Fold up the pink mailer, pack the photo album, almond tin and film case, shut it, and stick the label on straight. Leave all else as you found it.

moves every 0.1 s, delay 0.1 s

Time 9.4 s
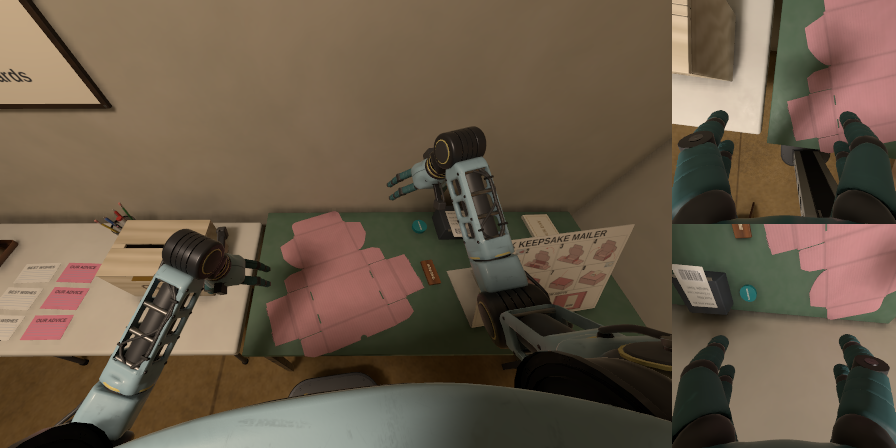C555 R554625368495592540401500487111t519434631i519566631m481566631r481434631e575607279 L441645309497598520599500514112t519566631i519434631m481434631r481566631e416614230 E492555

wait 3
R500500499 L500500499
R500504499e500505501 L500504499e500505501
R500511499e500512501 L500512499e500512501
R500520499e500520501 L500521499e500520501
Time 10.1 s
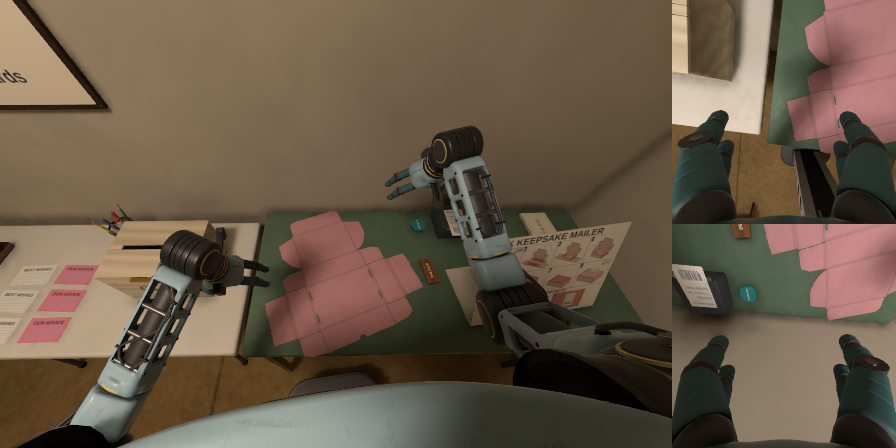C555 R553625368494592540401500486111t519434631i519566631m481566631r481434631e575607279 L441645309497598520599500514112t519566631i519434631m481434631r481566631e416614230 E492555

R500528499e500525499 L500528499e501525500
R500531499e500527499 L500531499e501527499
R500531499e500528499 L500531499e501527499
R500528499e499527500 L500528499e500527500
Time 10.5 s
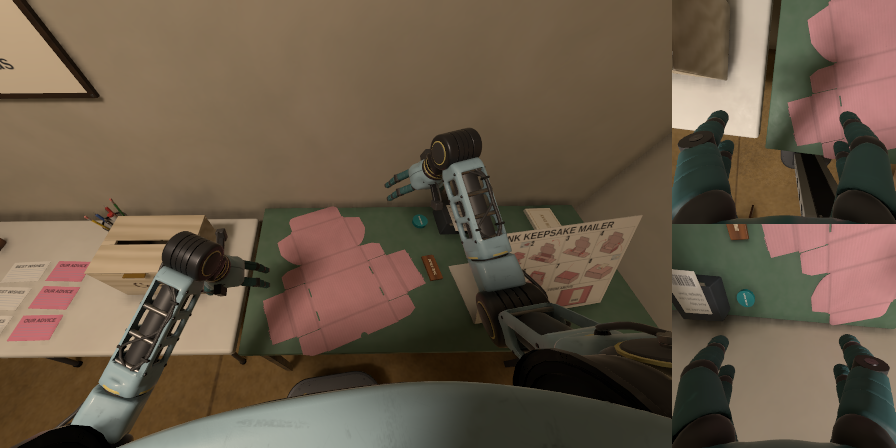C555 R553627368495592540401500486111t519434631i519566631m481566631r481434631e575607278 L441647309497598520599500514112t519566631i519434631m481434631r481566631e416614229 E492555

R500526498e499527500 L500526499e500527501
R500526498e499527500 L500526499e500527501
R500525499e500526501 L500525499e500527501
R500526499e500526501 L500526499e500527501
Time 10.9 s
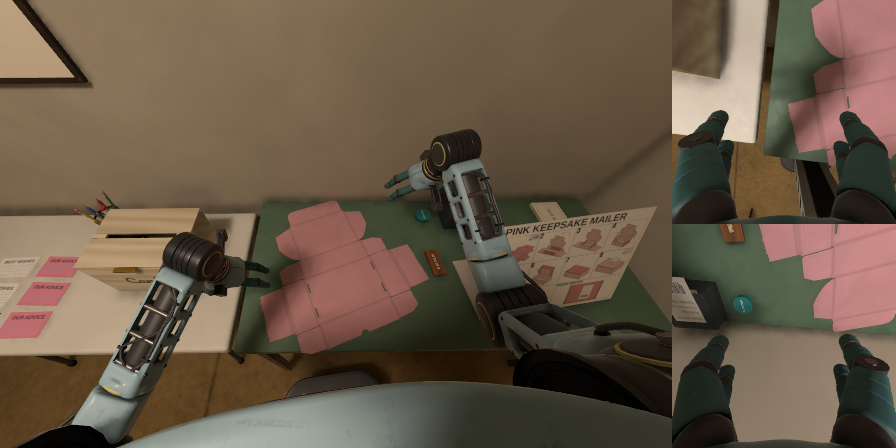C555 R553627368494592540401500486111t519434631i519566631m481566631r481434631e575608278 L441647309497598520599500514112t519566631i519434631m481434631r481566631e416614229 E492555

R500525499e500526501 L500526499e500527501
R500524499e500526501 L500525499e500527501
R500520499e499525503 L500520499e500527503
R500512499e499518503 L500512499e500519503
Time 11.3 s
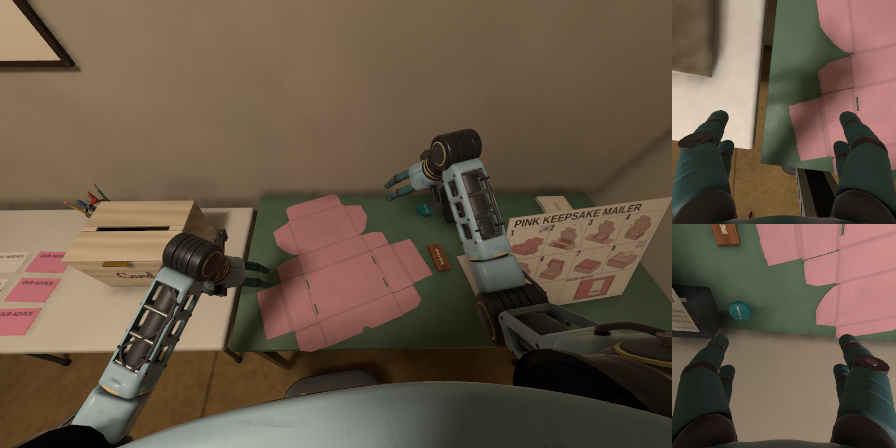C555 R553626368494592540401500486111t519434631i519566631m481566631r481434631e575607278 L441646309497598520599500514112t519566631i519434631m481434631r481566631e416614230 E492555

hold
hold
hold
hold
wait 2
